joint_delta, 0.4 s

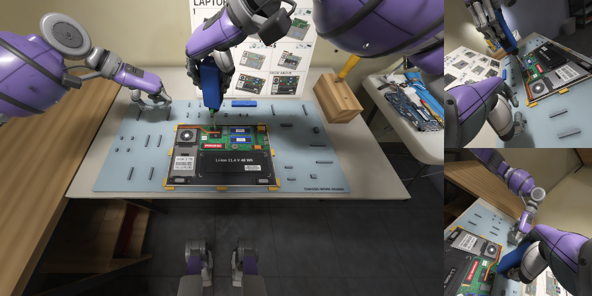R joints 119 34 -70 115 83 -71 6, 468 22 206, 13 -3 -99, 28 96 1, 36, tips 17 20 125, 19 71 125, 3 71 126, -13 68 121. L joints 91 55 -54 95 100 -75 -49, 518 200 80, 0 0 -100, -17 99 0, 4, tips 17 -33 107, 18 -61 108, 7 -43 74, -10 -40 66. Torso joints 318. Base. Head 0 60. Camera 182 0 421, 50 0 -87, 0 -100 0

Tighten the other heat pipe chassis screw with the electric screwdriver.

R509500480552432484643485t502543482i500475492m501486495r501495499 L499500500500500501500501t500500500i500500500m500500500r500500500 B500500500 E500500
